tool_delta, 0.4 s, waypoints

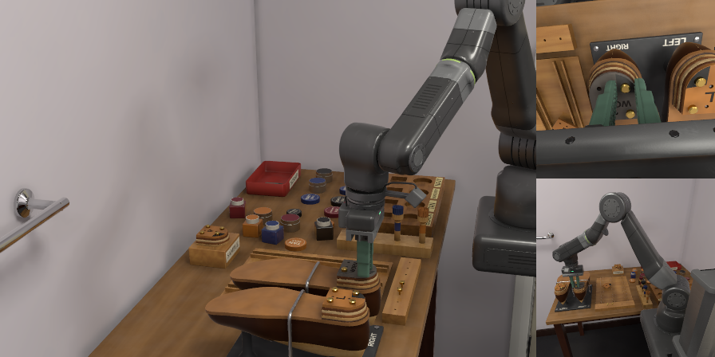R 150 612 1178, 0 100 0, -30 0 -95, 19. Base. Camera 783, -1 35 94, 100 4 0

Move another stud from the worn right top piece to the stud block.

R500500500500500500481 B500500500
